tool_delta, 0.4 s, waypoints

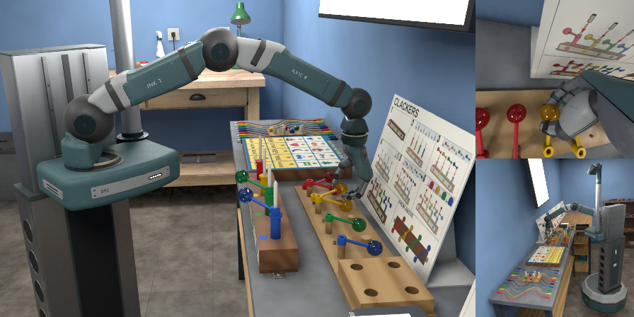R 265 485 1176, -47 80 37, 63 60 -49, 26, tips 15 25 124, 24 66 125, 6 66 125. Base. Camera 541, -1 32 95, 100 2 0

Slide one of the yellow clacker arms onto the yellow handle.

R479457472499480473486t503526492i498484496m500486495 B500500500
